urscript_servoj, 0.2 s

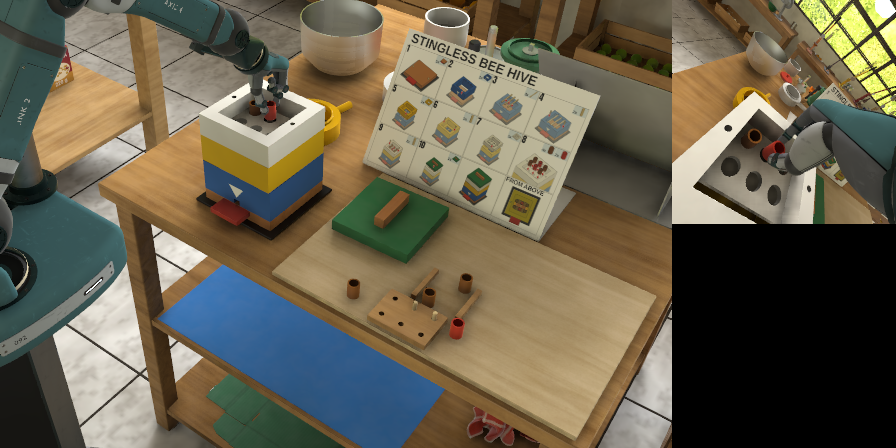R joints -86 29 99 13 0, 84 622 216, 1 4 -100, 6 100 4, 9, tips 15 29 124, 15 62 125, 7 45 63. Torso joints 708. Base. Camera 904 -393 1053, -41 63 -66, 82 57 4
servoj([-1.5087, 0.5118, 1.7233, 0.2228, -0.0078])
rq_move(232)
set_thumb([0.015, 0.029, 0.124])
set_index([0.015, 0.062, 0.125])
set_middle([0.007, 0.045, 0.063])
set_torso([0.708])
set_base([0.000, 0.000, 0.0000])

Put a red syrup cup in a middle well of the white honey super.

servoj([-1.5089, 0.5218, 1.7215, 0.2200, -0.0089])
rq_move(255)
set_thumb([0.016, 0.038, 0.123])
set_index([0.017, 0.053, 0.123])
